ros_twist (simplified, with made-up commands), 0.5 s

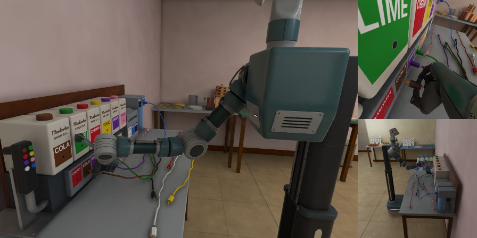R 655 -103 872, 42 0 -91, -1 -100 0, 4, tips 18 33 107, 19 58 107, 7 45 62, -11 43 55, -23 42 50. Base. Camera 260 577 1290, 10 -97 -23, -99 -11 3

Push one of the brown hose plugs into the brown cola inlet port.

twist: {linear: {x: 0.023, y: 0.002, z: 0.004}, angular: {x: 0.00, y: -0.03, z: 0.00}}
gripper: {position: 0.000}
thumb: {thumb_x: 0.000, thumb_y: 0.000, thumb_z: 0.000}
index: {index_x: 0.000, index_y: 0.000, index_z: 0.000}
middle: {middle_x: 0.000, middle_y: 0.000, middle_z: 0.000}
ring: {ring_x: 0.000, ring_y: 0.000, ring_z: 0.000}
little: {little_x: 0.000, little_y: 0.000, little_z: 0.000}
cmd_vel: {linear: {x: 0.000, y: 0.000}, angular: {z: 0.000}}
